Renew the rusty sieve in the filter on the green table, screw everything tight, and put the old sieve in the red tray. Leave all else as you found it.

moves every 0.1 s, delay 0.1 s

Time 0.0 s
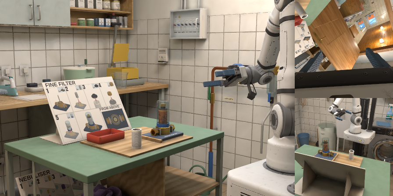C508 R563533608404506473522459412110e620461560

hold
R498501503504498498500
R494504507510494495500
R489508514519488490500
R484511522528482485500
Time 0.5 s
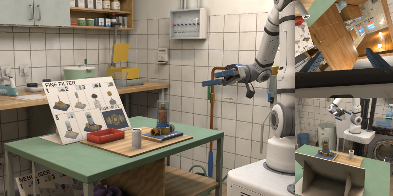C508 R562534610406513469525466410110e620461561

R481512529534479483500
R480513532537478483500
R480513534537478484500
R480513535538477485500
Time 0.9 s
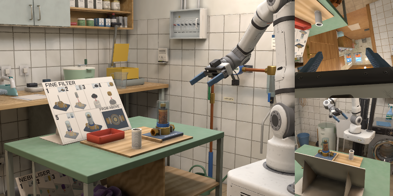C508 R554539621424551459548500412110e617462566

R479512537538477486500
R478512539537476487500
R477511541537476487500
R476511542537475487500
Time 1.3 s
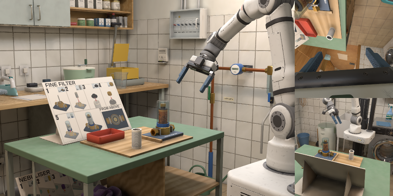C508 R545544636449582473576527441110e611463571

R475510543536474488500
R475509544535473488500
R474509545534473488500
R474508543532474488500
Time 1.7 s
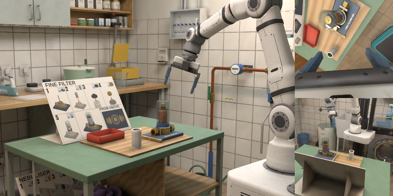C508 R535548653470595503595531488110e603466576

R478506535526478490500
R485505525518484492500
R493503514510491496500
hold
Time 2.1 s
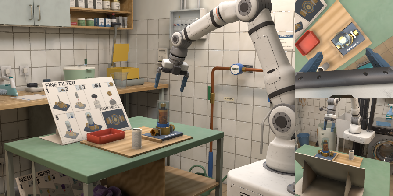C508 R526551666478594526596516523110e595469580

R500500501502500500500
hold
hold
R500502502494518504468
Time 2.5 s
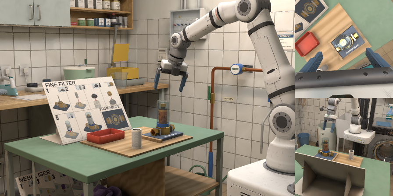C508 R526551667478593528596515525110e595469580

R498503504488535507500
R496506506485545508500
R494508506485546506500
R493509508484547503500
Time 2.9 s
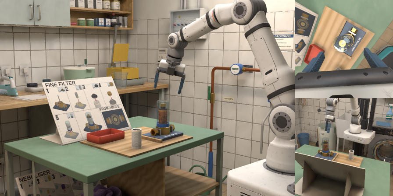C508 R525553668482596523594523477096e592471583

R492510509484547500500
R493512509485548498500
R494512507487548498500
R496510505490548498500
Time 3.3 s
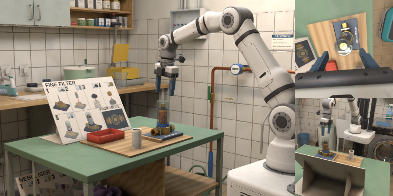C508 R522557671493599509559511420078e584479593

R497508503492548498500
R499506501495548498500
R499504500497545498500
R500502500499530499500
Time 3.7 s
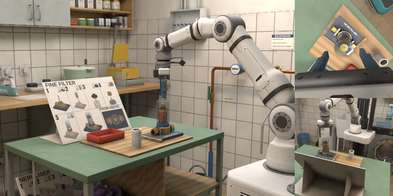C508 R521560673499600500497500400078e579486600

hold
hold
hold
hold
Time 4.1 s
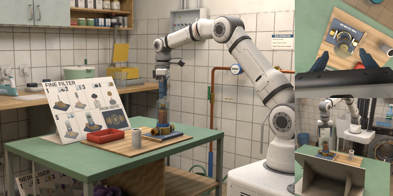C508 R521560673500600500479500402078e578487600

R500512500
R500524499
R500535499
R500535500
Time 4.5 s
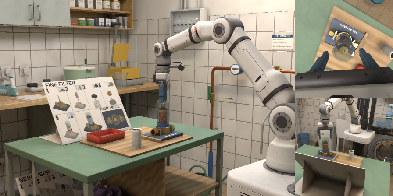C508 R521567672500600500479500402078e578487601

R500527500
R500515500
R500505499
hold
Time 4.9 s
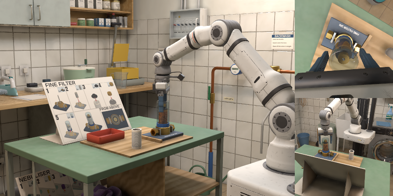C508 R521576672500600500479500402078e576489603

hold
R500500500500500500460
R501499500500500500460
R501499500500500500460
hold
R500500500
R500500500500500500460
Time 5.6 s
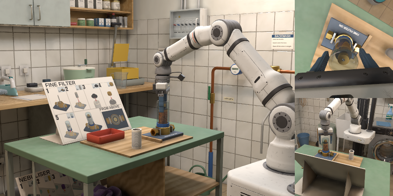C508 R521576672500600500479500402072e577489603

R500500500500500500460
R500500500500500500460
R500500499500500500490
R500500499500500500490
R500500499500500500490
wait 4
R500500499500477500500
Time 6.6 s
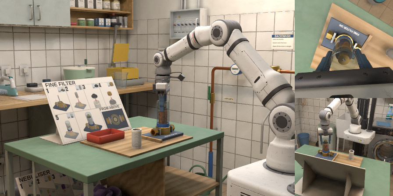C508 R521576673500600500479500402057e577489603

R500500499500455500500
R500500499500441500500
R500500499499440500500
R500500500499440500500
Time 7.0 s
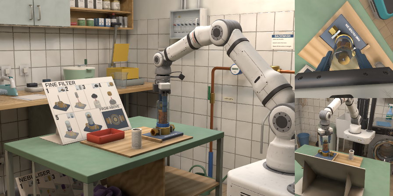C508 R521576673500600500527500404057e577489603

R500500500499441500500
R500500500499441499500
R500500500499441499500
R500500500499441499500
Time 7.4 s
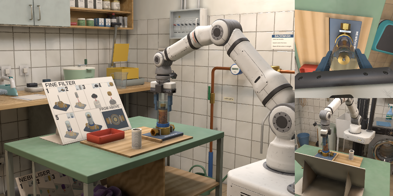C508 R521576673499600500589501455057e577489602

R500500500499441499500
R500500500499441499500
R500500500499441498500
R500500500500441498500
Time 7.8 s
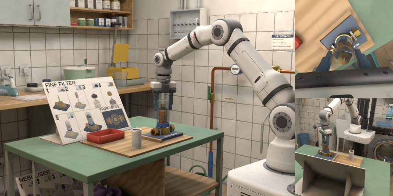C508 R521576673499600500590501543057e577489602

R500500500500441498500
R500500500500441498500
R499500500500441498500
R499500500500441498500
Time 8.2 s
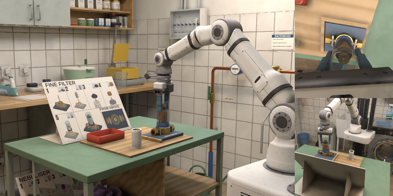C508 R521576673499600500540501592057e577489603

R499500500500441499500
R499500500501441499500
R499500500501441499500
R499500499501441499500
